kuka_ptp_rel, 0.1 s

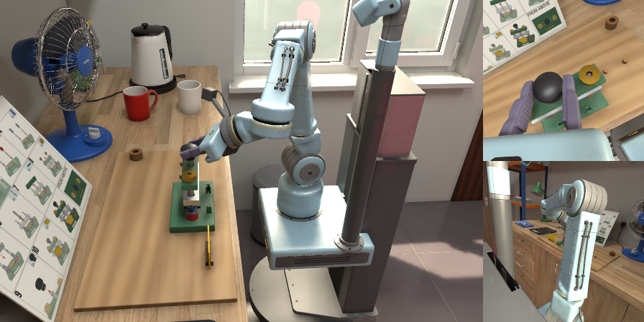R joints -9 8 62 103 -101 101 -105, 389 295 179, 84 -29 -47, -33 -94 -1, 36. Torso joints 325. Base. Camera 357 1110 664, -8 -84 -54, -100 8 1

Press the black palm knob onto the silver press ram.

GRIP(46.9)
